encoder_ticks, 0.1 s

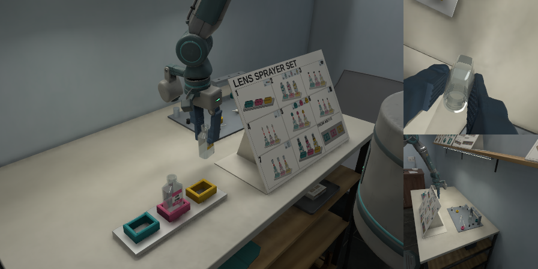R joints -18 52 102 -15 27 116, 558 145 99, 3 -11 -99, 100 10 2, 28. Torso joints 321. Base. Camera 2 714 532, 61 -63 -48, -72 -70 -1
1838,2641,3205,1879,2359,3371,28,321,0,0,2048

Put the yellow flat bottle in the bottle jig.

1786,2607,3255,1992,2343,3379,18,321,0,0,2048
